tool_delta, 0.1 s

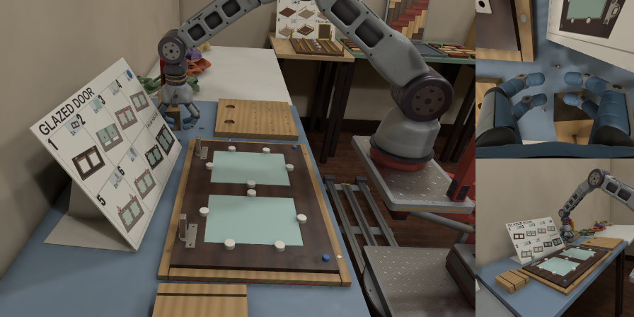R -158 496 973, 0 100 7, -100 1 -10, 26, tips 18 -21 130, 18 21 130, -18 21 130, -18 -20 130. Base. Camera 1356, 3 53 85, 100 -5 0

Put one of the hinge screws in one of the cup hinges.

R502500510499500500499t500500500i500500500m500500500r500500500 B500500500
